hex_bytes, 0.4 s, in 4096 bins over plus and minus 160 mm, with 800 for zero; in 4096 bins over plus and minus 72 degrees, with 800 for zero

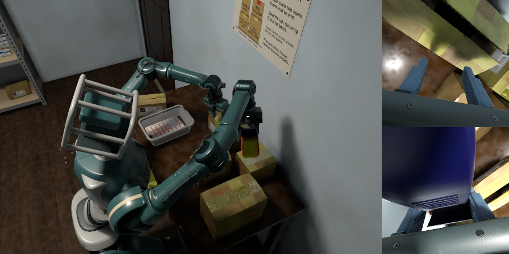R 209 845 732, 12 95 -29, -99 14 4, 58. L 120 959 959, 20 98 0, 73 -15 -67, 54. Base. Camera 1895, -1 73 68, 100 2 0

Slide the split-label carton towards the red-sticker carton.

6169F593871B77CB4090A62480389F7FE584560E09800800800
